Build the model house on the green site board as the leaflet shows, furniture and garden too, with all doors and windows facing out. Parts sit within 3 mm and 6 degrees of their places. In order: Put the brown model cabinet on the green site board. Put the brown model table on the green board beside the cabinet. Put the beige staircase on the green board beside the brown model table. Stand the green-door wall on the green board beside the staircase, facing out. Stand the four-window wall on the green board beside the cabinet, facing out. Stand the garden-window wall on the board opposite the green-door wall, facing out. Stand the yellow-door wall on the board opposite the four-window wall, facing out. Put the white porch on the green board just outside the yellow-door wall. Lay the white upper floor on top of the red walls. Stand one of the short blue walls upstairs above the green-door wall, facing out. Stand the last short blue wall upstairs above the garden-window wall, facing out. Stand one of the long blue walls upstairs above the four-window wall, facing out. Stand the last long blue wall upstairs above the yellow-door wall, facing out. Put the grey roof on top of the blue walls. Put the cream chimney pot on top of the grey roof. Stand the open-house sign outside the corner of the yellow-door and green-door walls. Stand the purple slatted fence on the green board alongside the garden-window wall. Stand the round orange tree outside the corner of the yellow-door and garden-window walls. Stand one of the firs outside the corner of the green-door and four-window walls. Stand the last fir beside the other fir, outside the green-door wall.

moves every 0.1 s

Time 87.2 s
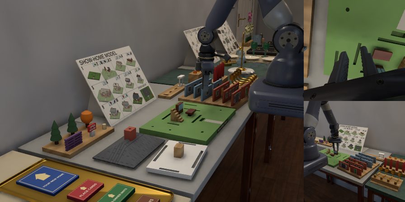C518 R558600598499600499504499400025e586464583

R538498535501479499500
R538498536500479500500
R537498536500479500503
R537498535501479499500
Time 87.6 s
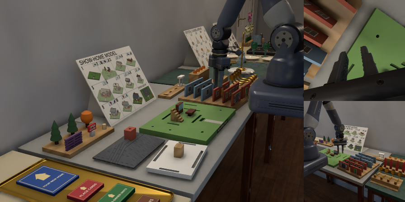C518 R572599611498600498532499405026e596462593

R537498535501479499497
R538498535501480500500
R538498536501479500500
R537498536501479499500
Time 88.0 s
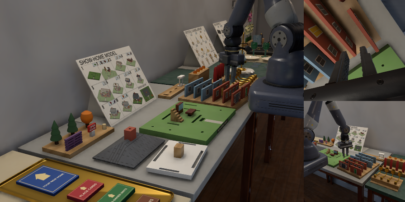C518 R591598628499600499563500422023e606462600

R538499537501480499500
R539501538501481500500
R538504537501484500500
R537509536500488499500
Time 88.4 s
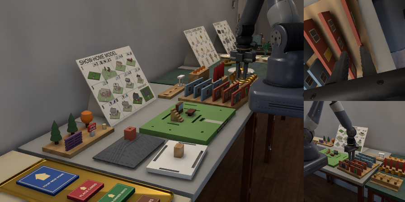C518 R608599643498600499581501441023e616464609

R530514530500493499500
R518517518501497499500
R507515507
R501508502
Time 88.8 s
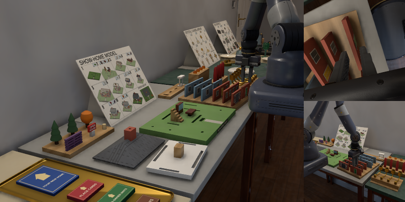C518 R615606650499600499584500445023e620469618

hold
hold
R500500500
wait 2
R499500499
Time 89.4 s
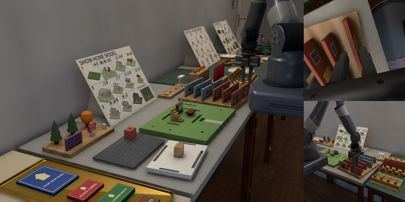C518 R615606650500600499583500445023e620470619

hold
hold
hold
R501506500
R501512501
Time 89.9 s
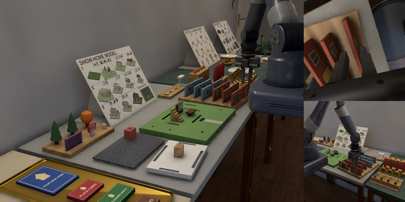C518 R615607650500600500583500445023e620470619

R500516501
R500516500500500500492
R500513499
R500509500
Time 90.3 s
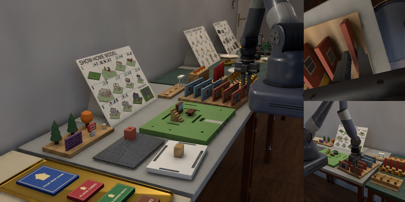C518 R615614650500600499583500445015e619475625

hold
hold
hold
R501500499500500500485
hold
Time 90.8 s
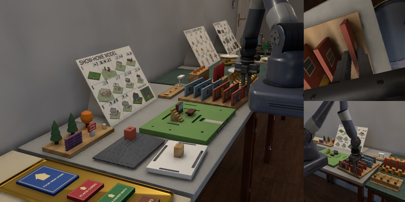C518 R615615650500600499583500445015e619476626

hold
hold
hold
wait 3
R500495500
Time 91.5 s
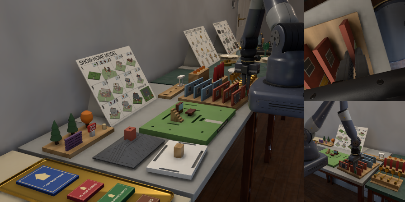C518 R615615650500600499583500445007e619476626

R500488500
R500478499
R499469499
R496458496
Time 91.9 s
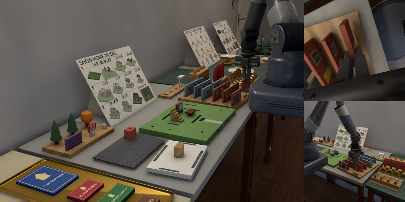C518 R615604650500600499583500445007e620470619

R491455491500502500500
R481461480500506500500
R470472469499509500500
R464484464499513500500
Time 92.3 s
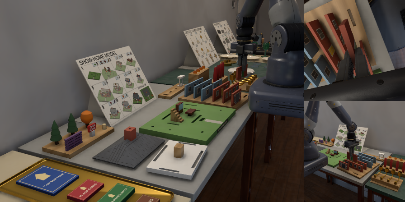C518 R605589640500600499577500436007e618459600

R462493461500516500500
R463498462500518501500
R463500462500519501500
R463501462499519501500
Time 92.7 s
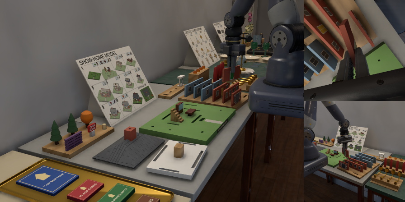C518 R588588624500600500557500418007e612456590

R462502461499519501500
R462502461500519501500
R463502462500519501500
R463501462499519501500
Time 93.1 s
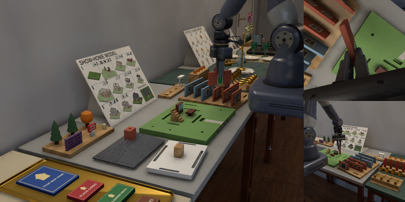C518 R571588607500600501532501405007e605456583

R462501462499519501500
R462502462499519501500
R463502462499519500500
R463502462499519500500
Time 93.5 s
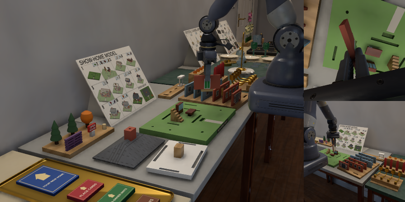C518 R555589591500600500504500400007e597458576

R462502462499519501500
R462502462499519501500
R462502462499519501500
R462503462500519501500
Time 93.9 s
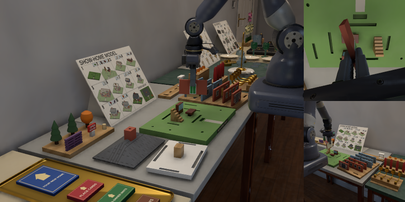C518 R540589576500600500479500402007e587461570

R462505462500518501500
R463512463499516500500
R465520465499513501500
R473531473499509501500
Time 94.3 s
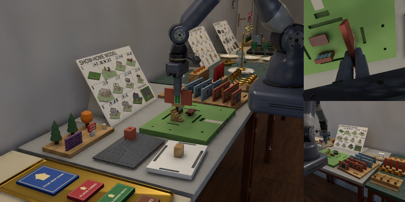C518 R522596558500600500455500411007e575468562

R483538483499505501500
R492533492
R498522498
R501511501
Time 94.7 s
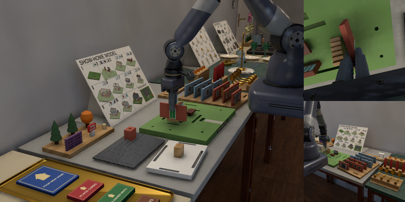C518 R519608555499600500452499412007e564478559

R501503501
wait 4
R502499501
hold
R501499501
hold
R501499501
hold
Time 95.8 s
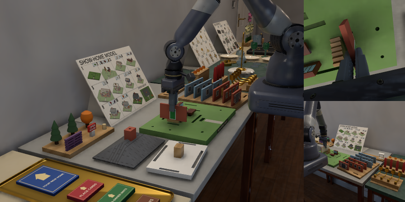C518 R519609555499600500452499412007e564478559

R501501501
R501504501
R501505501
R501505500500501500500
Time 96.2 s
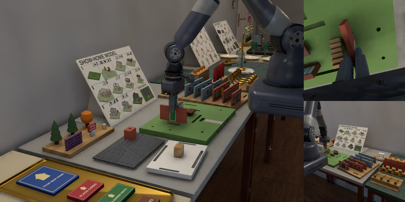C518 R519610555499600500452499412007e563479559

R501505500
R501505500500500500500
R501505500
R501504501
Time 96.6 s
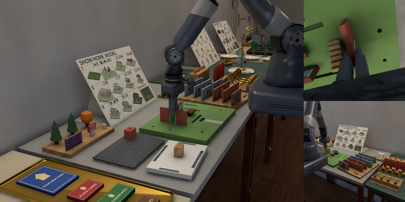C518 R519613555499600500452500412007e561481559

R501503501
hold
hold
R501500500500500500515
R501500500500500500512
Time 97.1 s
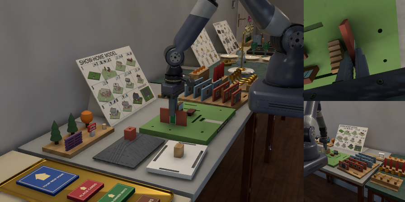C518 R519613555499600500452500412007e561481559

hold
hold
R501498501
R501490501
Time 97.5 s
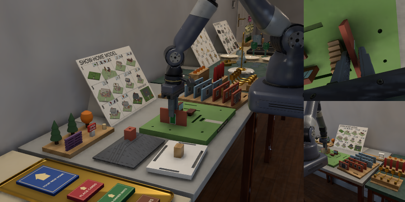C518 R519614555500600500452500412019e561481559

R502482502
R505474505
R510472511500498500500
R521476524500494500500
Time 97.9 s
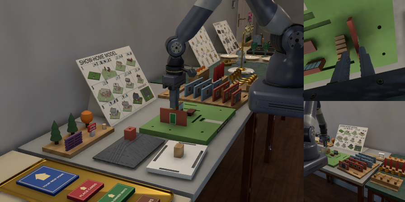C518 R520605557499600500452500412019e568474560

R531484536500489500505
R535490541500484500500
R535495541500481500500
R535497540500479500500
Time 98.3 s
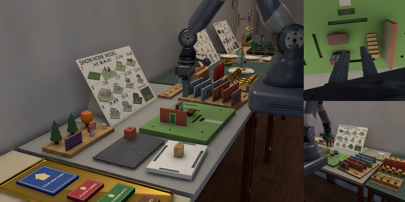C518 R535599574499600499473499404024e577467570

R534498539501478499500
R534499539501477499500
R534499540501477500503
R533498540501478500500
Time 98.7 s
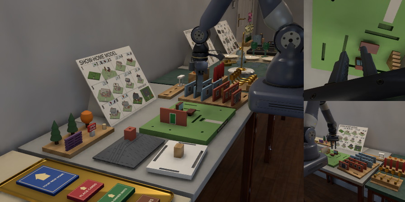C518 R548599589499600499503499400024e585464579

R533498540501477500496
R533499539500477499500
R533499539500478499500
R533499539501478500500
